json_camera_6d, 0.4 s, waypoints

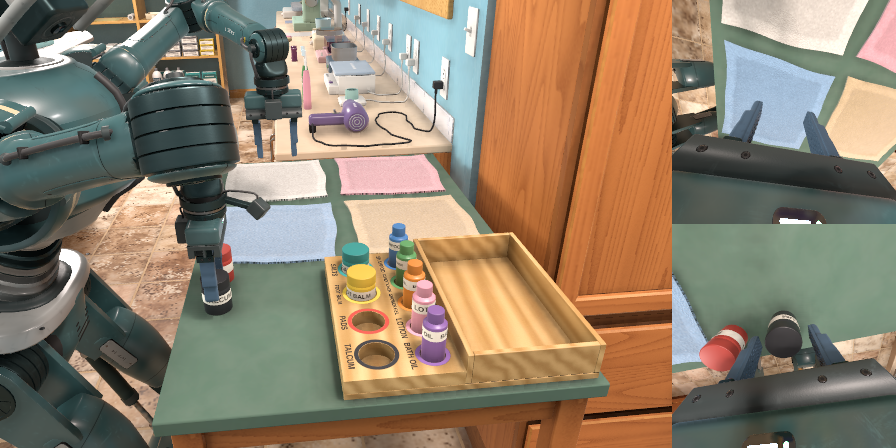R -196 91 869, 1 89 45, 10 45 -89, 66. L -122 -153 1126, 2 89 45, 99 -6 8, 58. Base. Camera 522, -2 -89 -45
{"right": {"position": [-0.196, 0.091, 0.869], "rotation": [0.995, -0.050, 0.083, 0.097, 0.446, -0.890], "gripper": 0.066}, "left": {"position": [-0.122, -0.153, 1.126], "rotation": [-0.098, -0.444, 0.891, 0.995, -0.065, 0.077], "gripper": 0.058}, "base": [0.000, 0.000, 0.000]}

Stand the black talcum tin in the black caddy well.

{"right": {"position": [-0.196, 0.102, 0.874], "rotation": [0.995, -0.051, 0.082, 0.096, 0.447, -0.889], "gripper": 0.066}, "left": {"position": [-0.122, -0.153, 1.126], "rotation": [-0.098, -0.444, 0.891, 0.995, -0.065, 0.077], "gripper": 0.058}, "base": [0.000, 0.000, 0.000]}
